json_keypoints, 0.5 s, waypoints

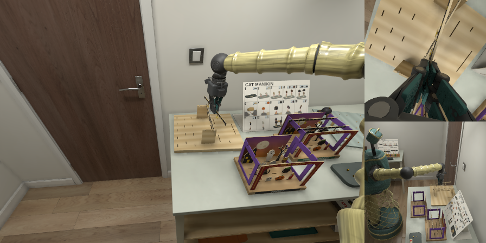R 803 -292 208, 0 0 -100, 11 -99 0, 2. Base. Camera 136 -15 671, 78 -13 -61, -16 -99 0
{"arm": {"points": [802.4, -292.3, 327.8, 801.7, -281.3, 207.8, 804.1, -302.9, 207.8]}, "base": [0.0, 0.0, 0.000]}

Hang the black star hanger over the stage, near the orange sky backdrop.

{"arm": {"points": [709.4, -365.6, 351.1, 702.8, -357.7, 231.1, 715.2, -373.4, 231.0]}, "base": [0.1, 0.0, 0.001]}
